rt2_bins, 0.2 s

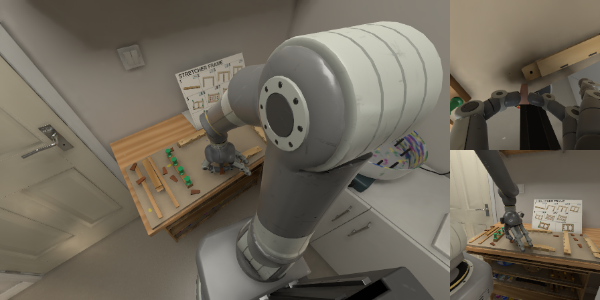R 389 3 60, -1 -5 -100, -25 -97 5, 11, tips 0 -20 158, 30 109 169, 0 15 160, -30 109 169. Camera 10 133 692, 59 -22 -78, -35 -94 0

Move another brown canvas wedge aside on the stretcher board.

0 139 103 133 128 129 115 255 128 128 128 128 128 128 128 128 128 128 128 128
